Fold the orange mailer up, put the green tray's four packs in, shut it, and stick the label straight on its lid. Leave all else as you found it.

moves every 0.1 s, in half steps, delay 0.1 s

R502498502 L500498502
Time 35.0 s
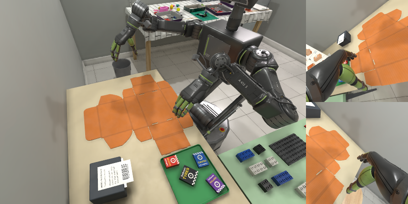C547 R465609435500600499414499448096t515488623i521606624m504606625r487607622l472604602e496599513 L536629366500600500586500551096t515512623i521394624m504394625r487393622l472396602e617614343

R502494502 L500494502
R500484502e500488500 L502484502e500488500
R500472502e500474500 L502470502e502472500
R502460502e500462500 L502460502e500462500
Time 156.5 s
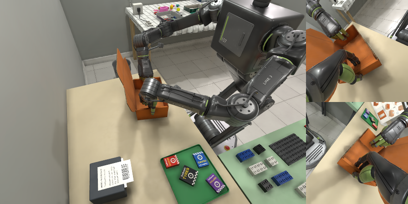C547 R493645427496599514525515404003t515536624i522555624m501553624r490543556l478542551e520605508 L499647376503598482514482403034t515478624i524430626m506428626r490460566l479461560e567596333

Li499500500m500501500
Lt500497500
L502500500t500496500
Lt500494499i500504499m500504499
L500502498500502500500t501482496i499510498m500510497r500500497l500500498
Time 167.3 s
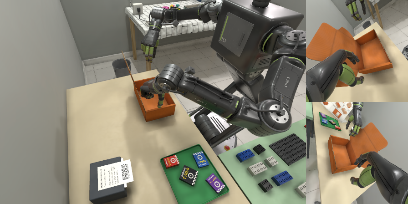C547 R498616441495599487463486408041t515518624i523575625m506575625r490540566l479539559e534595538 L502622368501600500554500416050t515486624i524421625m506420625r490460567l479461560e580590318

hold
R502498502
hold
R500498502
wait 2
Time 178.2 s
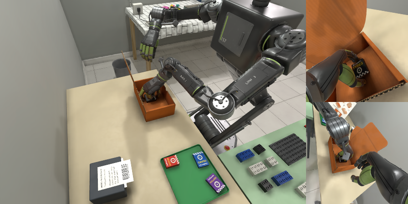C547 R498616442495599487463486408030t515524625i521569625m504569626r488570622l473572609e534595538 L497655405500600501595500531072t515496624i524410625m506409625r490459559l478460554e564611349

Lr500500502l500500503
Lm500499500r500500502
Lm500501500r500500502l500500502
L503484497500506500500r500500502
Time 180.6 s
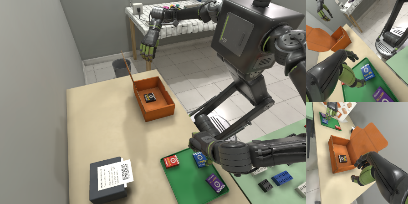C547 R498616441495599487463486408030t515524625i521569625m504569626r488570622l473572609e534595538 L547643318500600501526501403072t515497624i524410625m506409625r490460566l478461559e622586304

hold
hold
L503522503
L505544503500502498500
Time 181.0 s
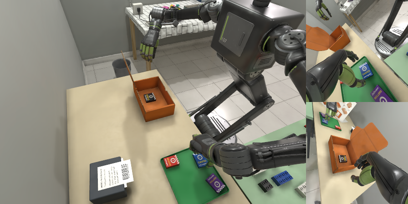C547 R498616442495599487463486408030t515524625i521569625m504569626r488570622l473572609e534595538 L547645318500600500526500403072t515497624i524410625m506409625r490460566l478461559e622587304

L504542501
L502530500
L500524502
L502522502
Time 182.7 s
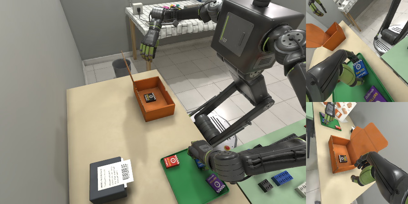C547 R498616442495599487463486408030t515524625i521569625m504569626r488570622l473572609e534595538 L547655318500600500525500403057t515490624i523418625m506419625r490460566l478461559e621590305

Lt500494500i500502500m500501500r500500499l501500500
Lt501488499i500505499m500503499r500500497l501500498
Lt501483499i500507500m500505499
Lt501485499m500507499r500500497l501500497
Lt500485499i500508500m500508499r500500497
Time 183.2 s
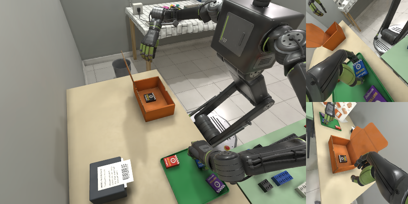C547 R498616442495599487463486408030t515524625i521569625m504569626r488570622l473572609e534595538 L547655318500600500525500403053t515487624i523419625m507419625r490460564l479461557e621590305

Lr500500497l500500498
Lr500500497l500500498
hold
Lt501485498i499508499r500500497l500499498
hold
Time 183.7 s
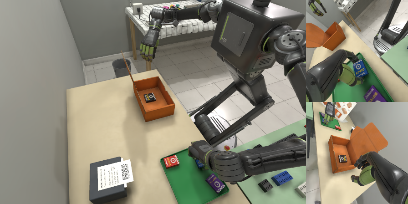C547 R498616442495599487463486408030t515524625i521569625m504569626r488570622l473572609e534595538 L547655318500600500525500403053t515487625i524419625m507419625r491460559l479460553e621590305

hold
Lr499499499l500499498
L497478507500498500500
L491438516500492500500
L483412533500478500500r500499499
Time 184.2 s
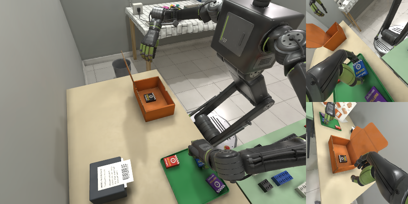C547 R498616441495599487463486408030t515524625i521569625m504569626r488570622l473572609e534595538 L546649319501600500528500404053t515488624i523419625m507419625r490459557l478459551e622589305

L471416552500460500500
L460434568500448500500
L452450578500444502500r500498499
L447462582500442502500
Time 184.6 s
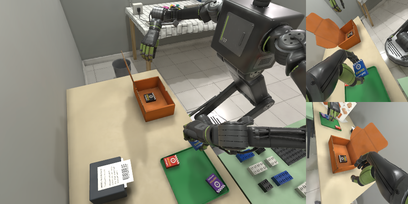C547 R498616442495599487463486408030t515524625i521569625m504569626r488570622l473572609e534595538 L540636330501600500554499416053t515488624i523420625m507419625r490458556l478459551e624585304

L443472583500442500500e467502501
L439478583500442500500e448506504
L436484582500444502500
L434490582500444502500
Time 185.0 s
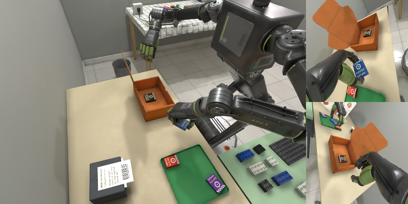C547 R498616442495599487463486408030t515524625i521569625m504569626r488570622l473572609e534595538 L525630350501600500587499450053t515488624i523420625m507419625r490457556l478459551e613586305

L434492580500442502500
L436494582500442502500
L439496583500442502500
L446498588500442500500
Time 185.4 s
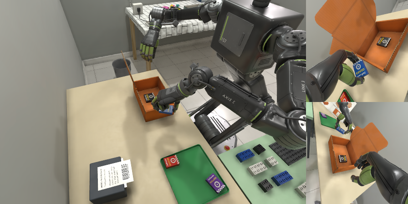C547 R498616442495599487463486408030t515524625i521569625m504569626r488570622l473572609e534595538 L513630365500600500599500485053t515488624i523420625m507419625r490457556l478459551e597591310

L453500592500440500500
L466520586500448500500
L477552571498460500500e437534574
L488580546498474500500e469540554
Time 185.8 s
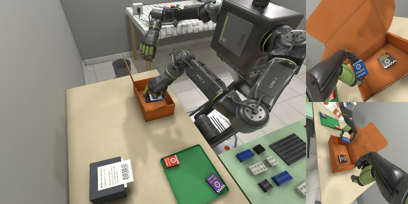C547 R498616442495599487463486408030t515524625i521569625m504569626r488570622l473572609e534595538 L503635386500600501596499527053t515488624i523420625m507419625r490457556l478459551e572600330

L495594524e497544531
L500586508e510540516
L502556502e510524508
L502532500
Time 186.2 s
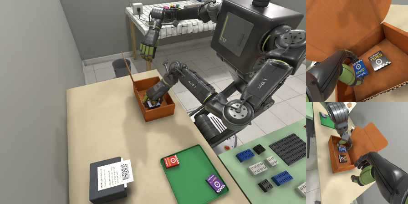C547 R498616442495599487463486408030t515524625i521569625m504569626r488570622l473572609e534595538 L502652389500600500595500532053t515488624i523420625m507419625r490457556l478459551e572607335

L504526499
L504520499
hold
hold
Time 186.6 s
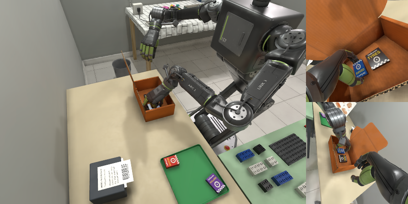C547 R498616442495599487463486408030t515524625i521569625m504569626r488570622l473572609e534595538 L502655389500600500595500531053t515488624i523420625m507419625r490457556l478459551e573609335

hold
L502498500500500500500
hold
hold
hold
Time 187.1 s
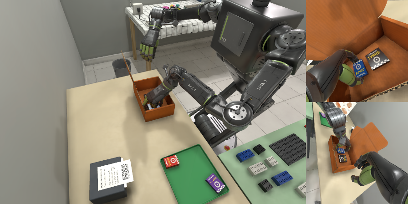C547 R498616442495599487463486408030t515524625i521569625m504569626r488570622l473572609e534595538 L502655389500600500595500531053t515488624i523420625m507420625r490457556l478459551e573609335

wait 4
Lt502489499i500505500m500505499
Lt500497500i500501500m500502500
Lt500501500i500499500m500499500
Lt500503500i500497500m500497500
Lt500505500i500495500m500494500
Lt500506500i500494500m500493500r500501502l501502503
Lt500503500i500496500m500494500r500502506l500502505
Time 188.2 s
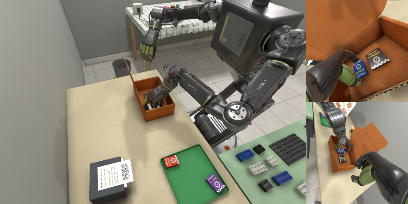C547 R498616442495599487463486408030t515524625i521569625m504569626r488570622l473572609e534595538 L502655389500600500595500531064t515493624i524414625m507414625r490457556l479459552e573609335

Lm499495500r500501504l500501504
Lr500503504l500500502
Lr500502504l500500502
L502486498500504500500
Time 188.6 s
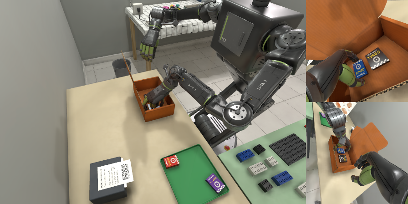C547 R498616442495599487463486408030t515524625i521569625m504569626r488570622l473572609e534595538 L502655389500600500595500531068t515494624i524412625m506410625r490460562l478460556e573609335

L503446493500516500500m500500501
L505404487500530500500m500502500r500499502l501500502
L512386471500536500500
L520396451502538500500m500502500e531434438
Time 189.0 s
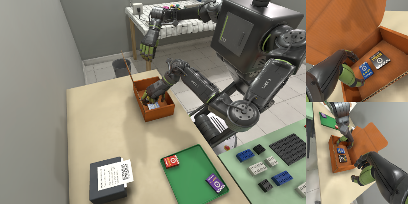C547 R498616442495599487463486408030t515524625i521569625m504569626r488570622l473572609e534595538 L502641387500600500599500517068t515494624i524412625m506411625r490460565l479461558e573604331

L532432421502538500500l500500501
L543468398500538500500
L555490389500538498500
L561498390502538498500
